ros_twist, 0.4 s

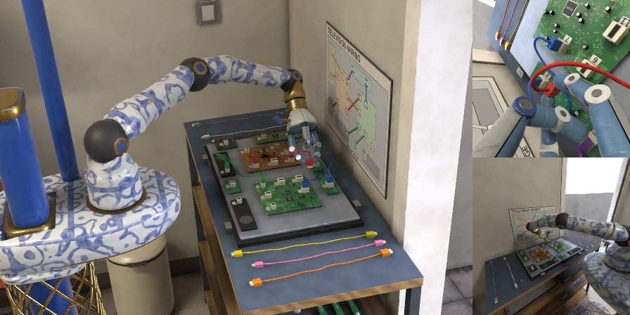R 623 89 102, -1 -74 -67, 1 67 -74, 23, tips 0 28 103, 14 3 149, -15 4 150. Base. Camera 109 -1515 1053, 16 86 -49, 97 -22 -6

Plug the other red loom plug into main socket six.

twist: {linear: {x: -0.075, y: 0.007, z: -0.020}, angular: {x: 0.05, y: -0.08, z: 0.02}}
gripper: {position: 0.008}
thumb: {thumb_x: 0.000, thumb_y: 0.000, thumb_z: 0.000}
index: {index_x: 0.000, index_y: 0.000, index_z: 0.000}
middle: {middle_x: 0.000, middle_y: 0.000, middle_z: 0.000}
cmd_vel: {linear: {x: 0.000, y: 0.000}, angular: {z: 0.000}}
